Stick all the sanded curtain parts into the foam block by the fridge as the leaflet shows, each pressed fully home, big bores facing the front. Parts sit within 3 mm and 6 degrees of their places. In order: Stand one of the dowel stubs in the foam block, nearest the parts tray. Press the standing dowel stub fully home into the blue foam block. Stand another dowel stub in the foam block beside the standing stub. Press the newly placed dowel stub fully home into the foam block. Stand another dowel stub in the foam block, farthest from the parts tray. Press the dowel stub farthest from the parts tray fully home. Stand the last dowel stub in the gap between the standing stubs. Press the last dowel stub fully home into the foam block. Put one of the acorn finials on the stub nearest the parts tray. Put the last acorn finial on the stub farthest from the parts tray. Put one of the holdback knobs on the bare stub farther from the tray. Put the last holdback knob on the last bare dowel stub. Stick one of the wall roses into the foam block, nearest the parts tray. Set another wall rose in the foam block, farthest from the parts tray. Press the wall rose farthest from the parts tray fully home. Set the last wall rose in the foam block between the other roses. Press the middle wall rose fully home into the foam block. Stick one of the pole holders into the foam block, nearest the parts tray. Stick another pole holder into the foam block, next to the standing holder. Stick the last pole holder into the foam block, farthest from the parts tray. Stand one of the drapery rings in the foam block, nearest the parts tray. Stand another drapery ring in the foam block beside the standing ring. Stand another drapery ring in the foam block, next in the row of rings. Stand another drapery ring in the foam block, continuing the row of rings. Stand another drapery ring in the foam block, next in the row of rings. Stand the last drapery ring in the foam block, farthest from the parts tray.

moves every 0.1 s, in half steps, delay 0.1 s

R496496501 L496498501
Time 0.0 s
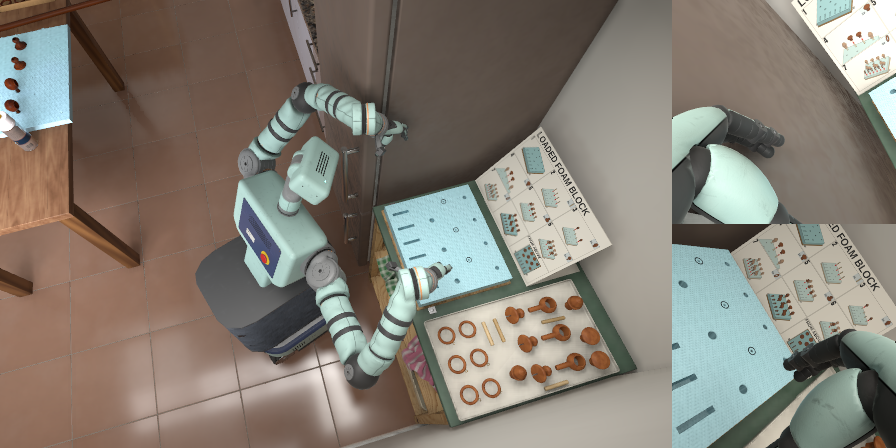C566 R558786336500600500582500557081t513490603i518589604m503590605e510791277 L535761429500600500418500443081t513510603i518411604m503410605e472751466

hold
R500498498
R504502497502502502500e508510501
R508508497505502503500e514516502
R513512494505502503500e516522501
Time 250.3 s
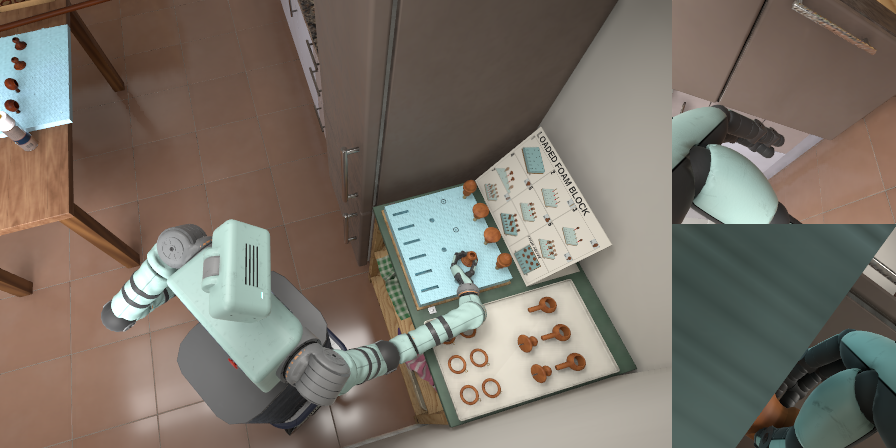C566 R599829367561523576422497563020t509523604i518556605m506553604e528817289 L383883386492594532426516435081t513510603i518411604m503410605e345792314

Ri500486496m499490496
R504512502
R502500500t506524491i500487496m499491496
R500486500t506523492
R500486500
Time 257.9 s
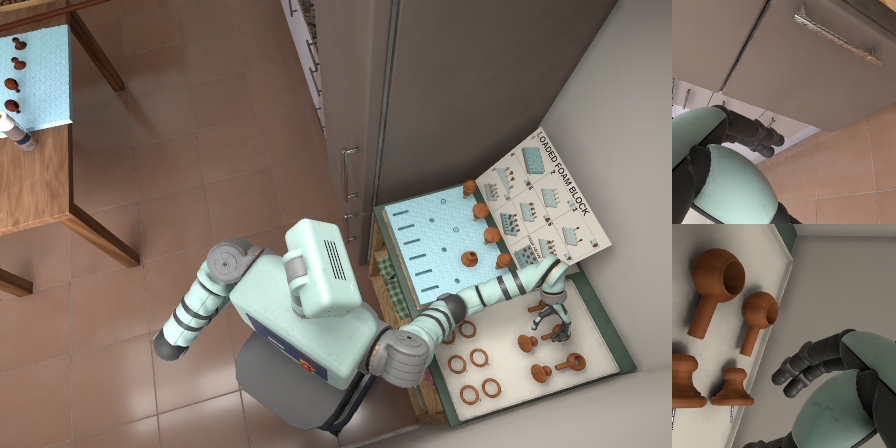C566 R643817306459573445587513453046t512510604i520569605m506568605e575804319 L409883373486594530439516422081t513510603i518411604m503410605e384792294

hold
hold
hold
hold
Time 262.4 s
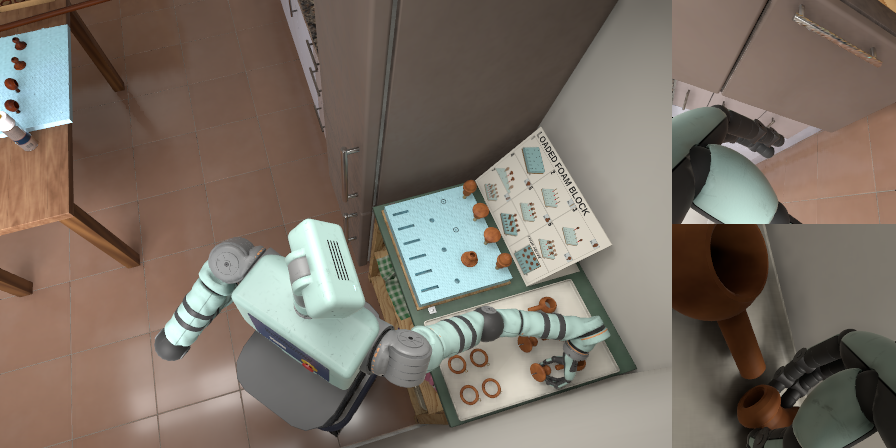C566 R648842282443582501522516404024t513520605i520555605m505557605e594792307 L409883373486594530439516422081t513510603i518411604m503410605e384792294

R498486501i500496499m500496499
R498482499i500495499
R498478499
R499480502t500508498
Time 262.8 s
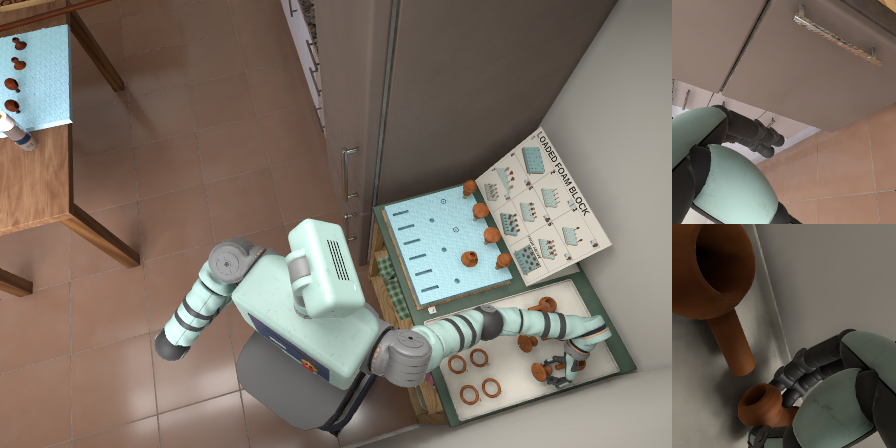C566 R648839282443582501521516404022t513521604i520555605m506557605e593792308 L409883373486594530439516422081t513510603i518411604m503410605e384792294

hold
R498496499
hold
hold
R498474501501498498500
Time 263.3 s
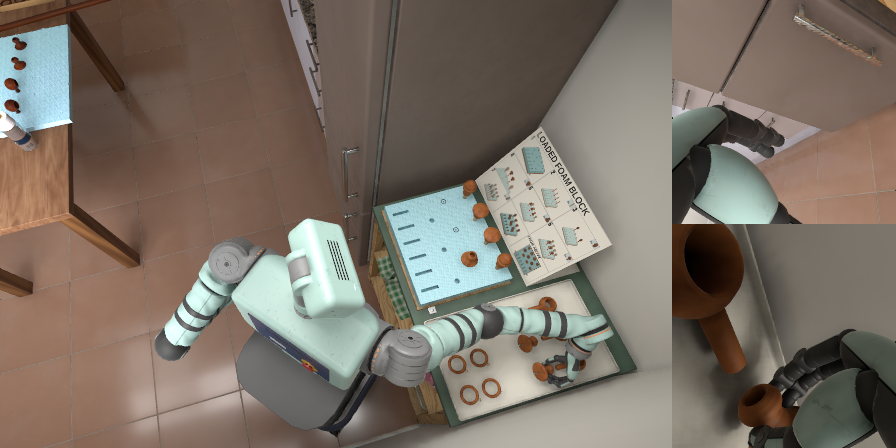C566 R648838282443582501522516404022t513521604i520555605m506557605e593791308 L409883373486594530439516422081t513510603i518411604m503410605e384792294

R498452508501496496500
R498436520503494488500e483500529
R501428534506490481500
R500440537508486479500
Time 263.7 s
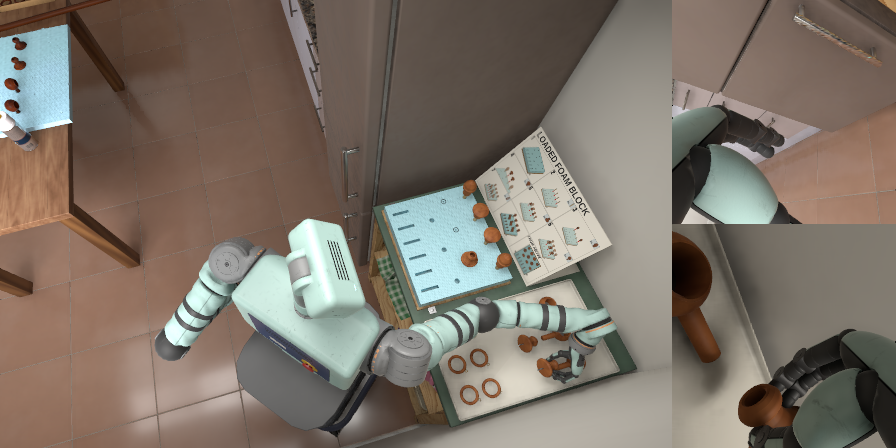C566 R649827285449586501527516405022t513521604i520555605m506557605e591791313 L410883373486594530439516422081t513510603i518411604m503410605e384792294

R501458534507488481500
R500478521503494488500
hold
hold
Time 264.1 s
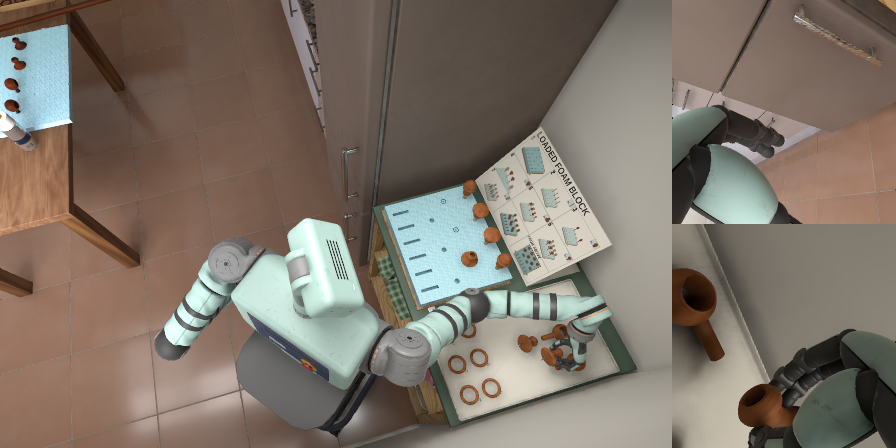C566 R649820291460591501535516408022t513521604i520555605m506557605e586792319 L409883373486594530439516422081t513510603i518411604m503410605e384792294

hold
hold
hold
B500502500
B501509500
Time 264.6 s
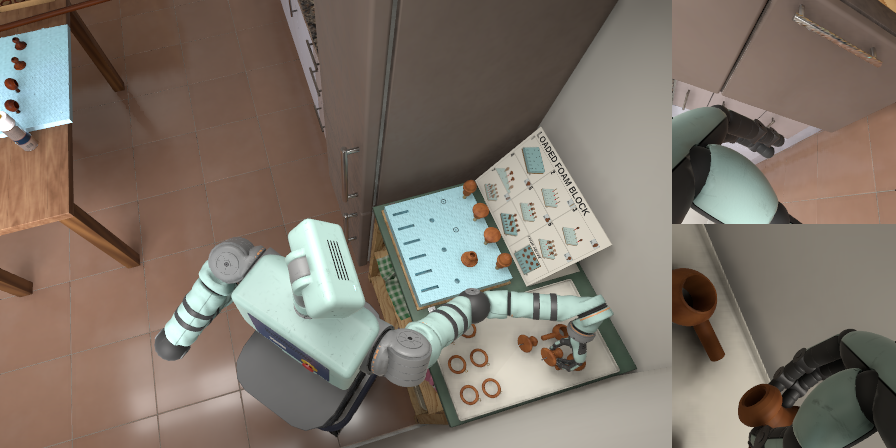C566 R649820291459591501535517408022t513521604i520555605m506557605e586792319 L409883373486594530439516422081t513510603i518411604m503410605e384792294

R498494501 B501519499
B501529499
B502539499
B503547499
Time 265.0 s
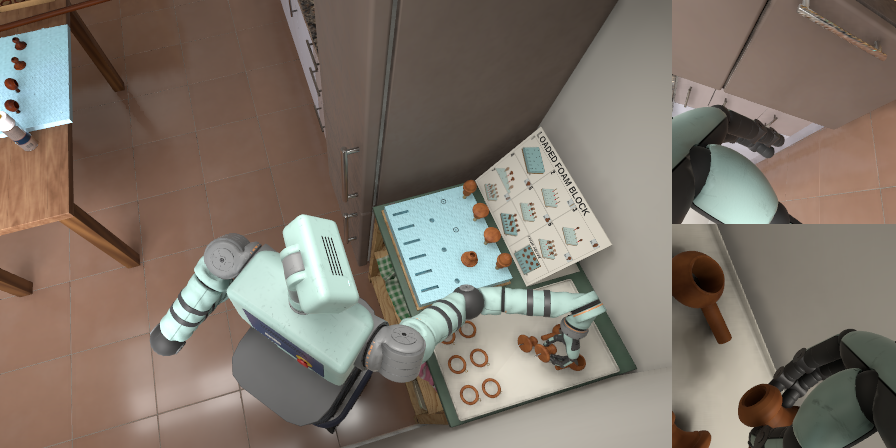C566 R644821295459591501535517408022t513521604i520555605m506557605e580792324 L404883377485594530439516422081t513510603i518411604m503410605e378792300

R496494501500498500500 B503553499
R498498499 B503559499
B503563499
B503565498
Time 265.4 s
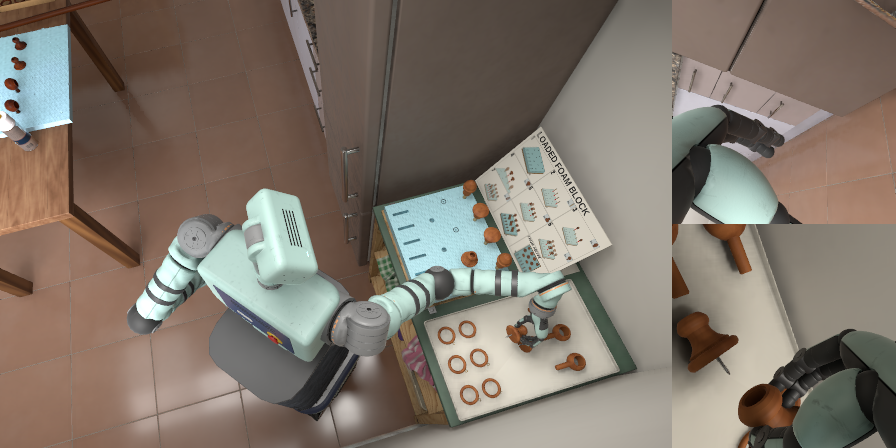C566 R624820309459591501535517408022t513521604i520555605m506557605e561792337 L385883392486594530439516422081t513510603i518411604m503410605e359792314

B503566498
B504565499
B504563499
B503560498
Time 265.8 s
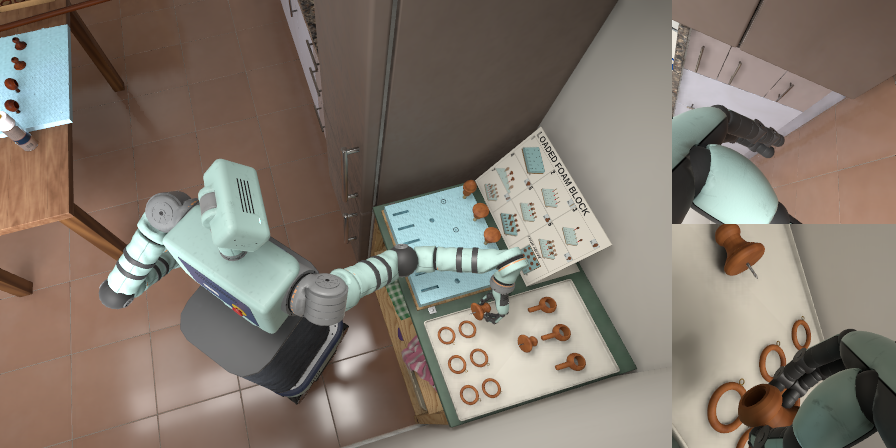C566 R600820325459591501535517408022t513521604i520555605m506557605e538792354 L362883409486594530438516423081t513510603i518411604m503410605e336792331

B503554498
B502547499
B502539499
B502530499
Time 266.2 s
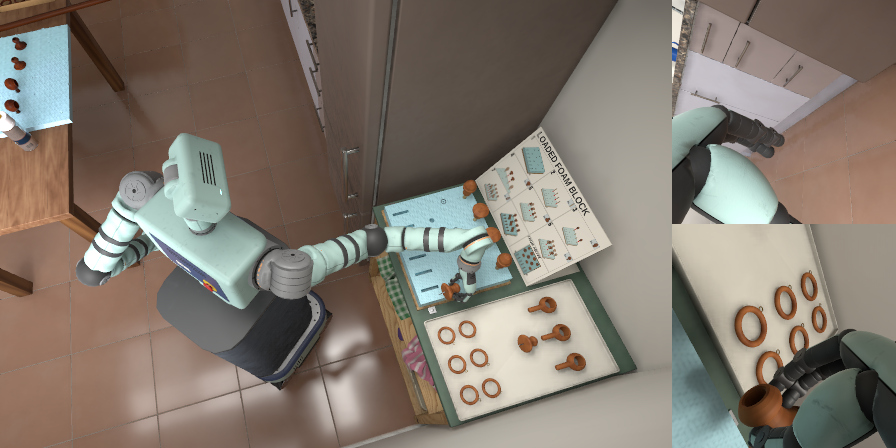C566 R580820340459591501534516408022t513521604i520555605m506557605e519792368 L342883425486594530438516423081t513510603i518411604m503410605e316792347

B501520500
B500510500
hold
hold
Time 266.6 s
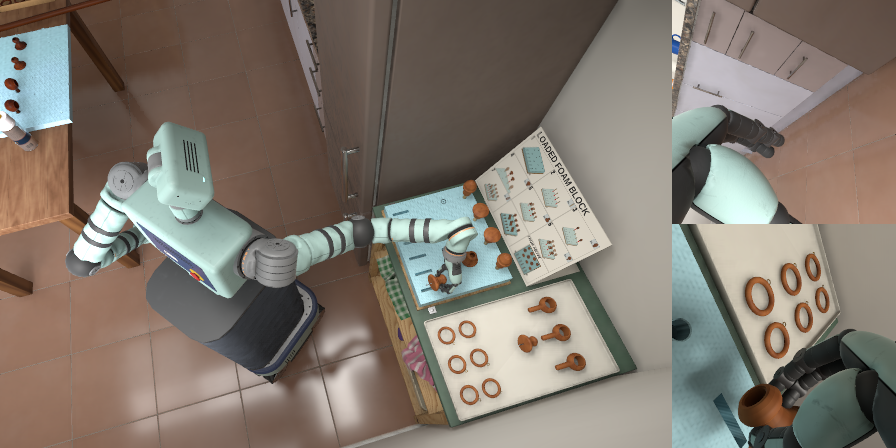C566 R573820345459591501534516407022t513521604i520555605m506557605e511792374 L335883431486594530438516423081t513510603i518411604m503410605e309792352

hold
Rt502508499m500495499
hold
hold
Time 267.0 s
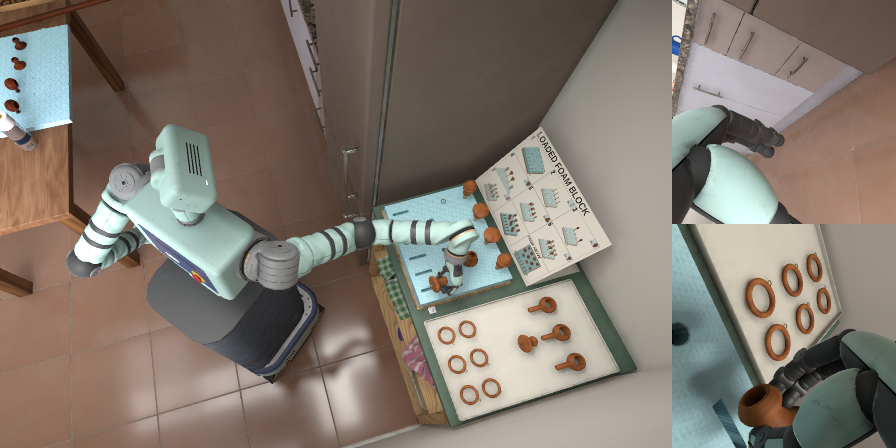C566 R574820344459591501534517408022t513521604i520555605m506557605e511792374 L335883430486594531438516423081t513510603i518411604m503410605e309792353

hold
hold
R502486517505492489500
R504474540511484476500
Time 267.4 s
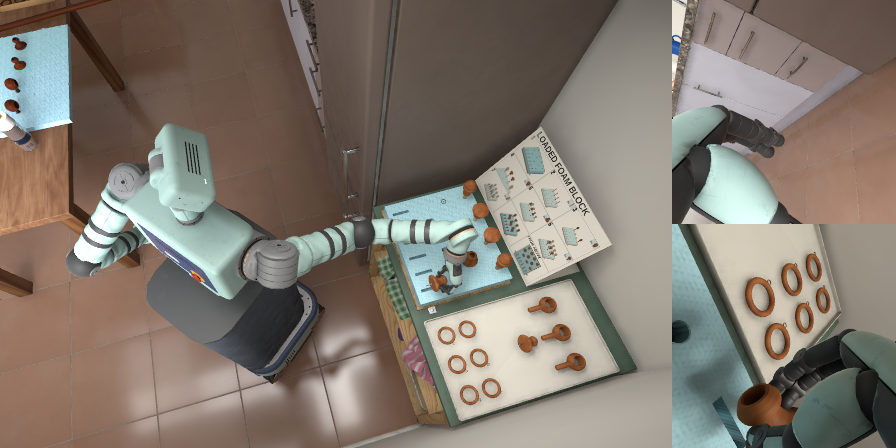C566 R573820345459591501534517408022t514521605i520555605m506556605e511792374 L335883430486594530438516423081t513510603i518411604m503410605e309792352

R505472559518480465500t499509498m499497498
R505474568523476461500
R505482572526472459500
R507492572527472460500
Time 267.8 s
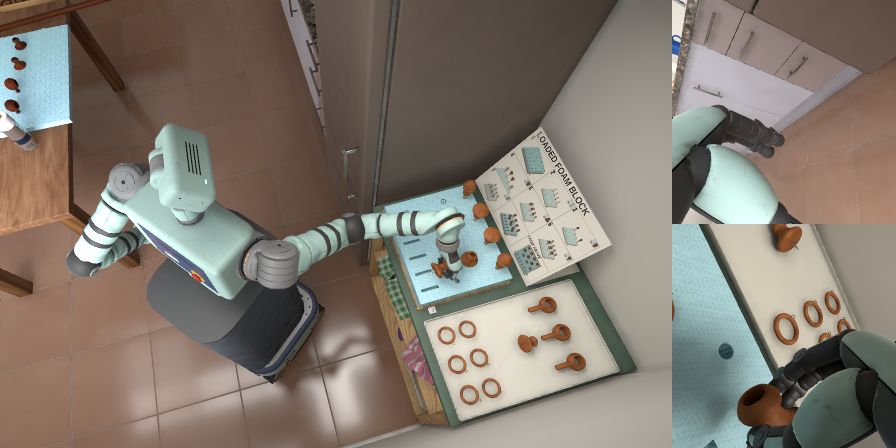C566 R576815357482598509552517416022t513521605i520555605m506556605e503796379 L335883430486594530438516423081t513510603i518411604m503410605e309792352

R510496571529472462500
R508498570531474463500e458538493
R507500572534474466500e460538487
R510500571536472466500
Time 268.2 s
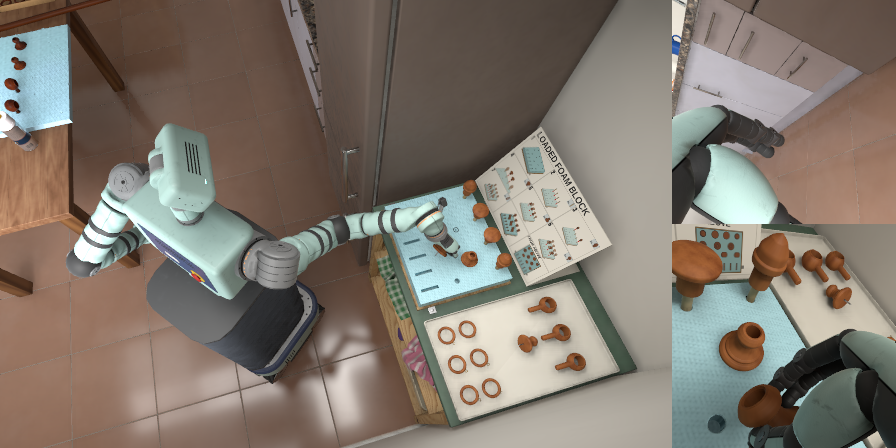C566 R579814374507596529573515434022t513521605i520555605m505557605e493804380 L335883430486594530438516423081t513510603i518411604m503410605e309792352

R510502571539472469500
R510504571541472472500
R512502570543472472500
R512504570544472475500
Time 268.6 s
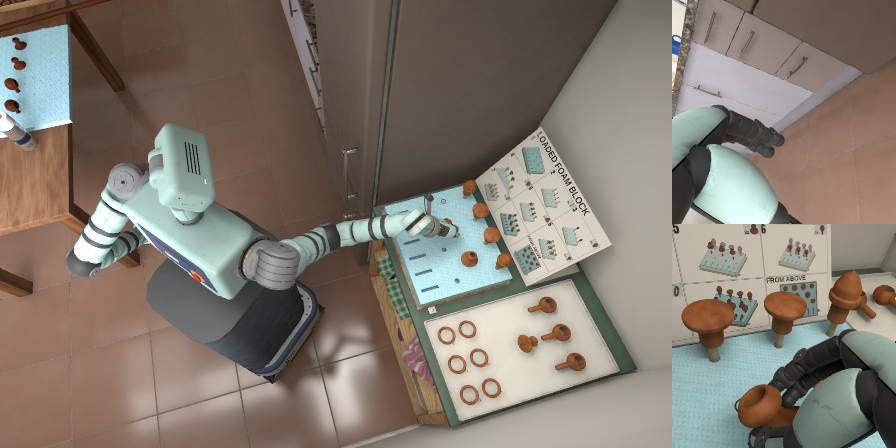C566 R581815391519580557589511455022t512521605i520555605m505557605e486811377 L335883430486594530438516423081t513510603i518411604m503410605e309792352

R514508572544472477500
R516510573545472479500
R514514572546472481500
R513518566545476485500
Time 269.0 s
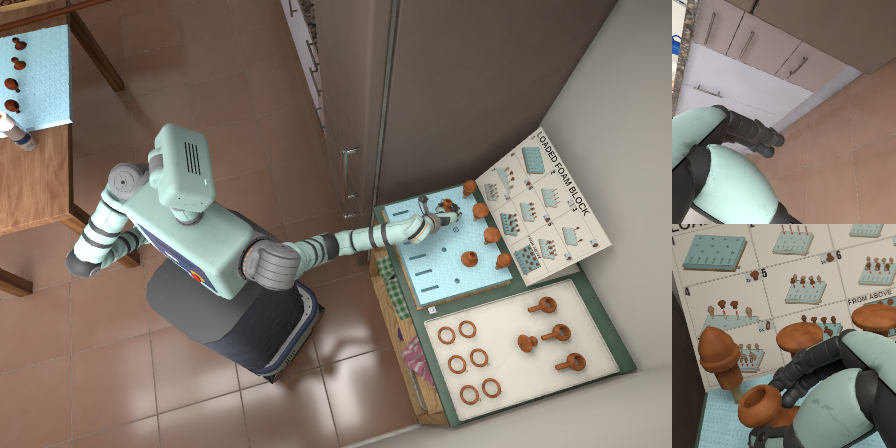C566 R584815409516554583597505478022t512521605i520555605m505557605e485815371 L335883430486594530438516423081t513510603i518411604m503410605e309792352

R511526542534484490500
R507528521518492495500
R502518507507496498500
R500504500502498501500
